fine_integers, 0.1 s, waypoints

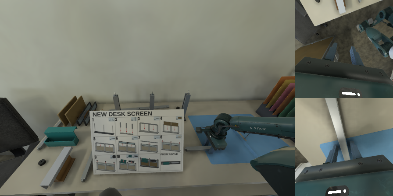R 323 -445 15, -1 -1 -100, 97 -26 0, 38. L 277 370 289, 0 0 -100, -72 -70 0, 42. Base. Head -17 35. Camera 113 -26 582, 78 -24 -57, -29 -96 0
32309,-44455,1536,24894,19134,-159,3781,27678,37006,28947,28924,-12203,-5,4191,0,0,0,-2991,6120

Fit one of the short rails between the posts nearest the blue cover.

32309,-44455,1536,24772,19230,-219,981,27645,36973,28964,28905,-12313,-54,4191,-44,29,0,-2991,6120
